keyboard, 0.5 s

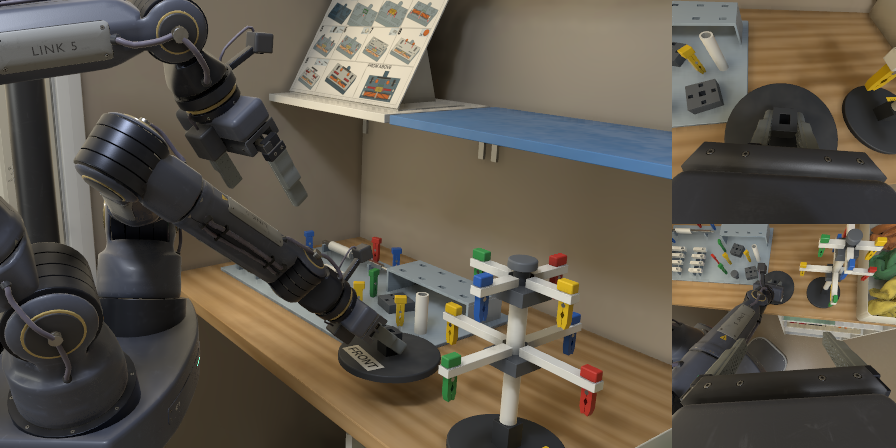R -86 192 839, 38 83 40, 72 0 -69, 110. L 100 508 1077, 69 64 33, 44 0 -90, 30. Base. Camera 597, 0 28 96, 100 -2 0

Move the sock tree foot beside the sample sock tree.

L> a10 f54 s12 x12
